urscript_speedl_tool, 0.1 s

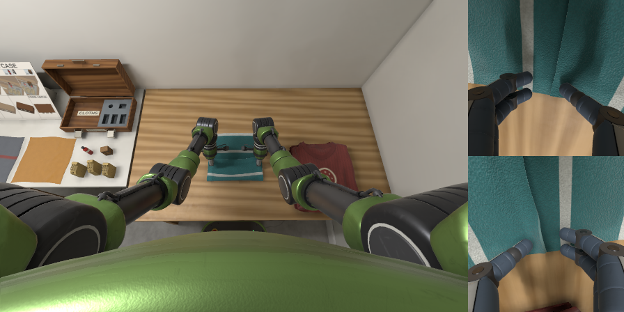R 118 991 402, 0 99 16, 0 -16 99, 33, tips 0 -26 145, 12 25 146, -12 25 146. L -107 989 402, 0 99 17, 0 17 -99, 33, tips 0 26 145, 12 -25 147, -12 -25 146. Base. Head 0 68. Camera 1024, 0 93 37, 100 0 0

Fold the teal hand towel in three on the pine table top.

speedl(in_tool([0.001, 0.058, 0.002, -0.32, 0.00, 0.00]), a=5) # right
rq_move(187) # right
set_thumb([0.000, 0.000, 0.000]) # right
set_index([0.000, 0.000, 0.000]) # right
set_middle([0.000, 0.000, 0.000]) # right
speedl(in_tool([0.000, -0.059, 0.007, 0.32, 0.00, 0.00]), a=5) # left
rq_move(187) # left
set_thumb([0.000, 0.000, 0.000]) # left
set_index([0.000, 0.000, 0.000]) # left
set_middle([0.000, 0.000, 0.000]) # left
set_base([0.000, 0.000, 0.00])
set_head([0.00, 0.00])
